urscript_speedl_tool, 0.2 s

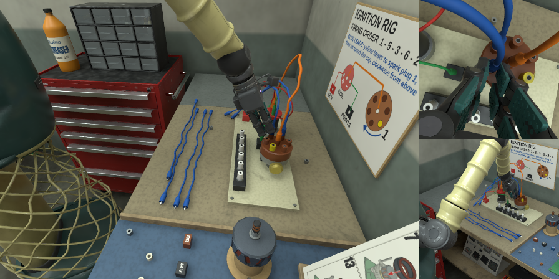R 167 381 552, 46 88 -7, -15 0 -99, 13. Base. Camera 520, -1 61 79, 100 1 0

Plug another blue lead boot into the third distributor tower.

speedl(in_tool([-0.003, 0.004, 0.000, 0.00, 0.00, 0.00]), a=5)
rq_move(192)
set_base([0.000, 0.000, 0.00])
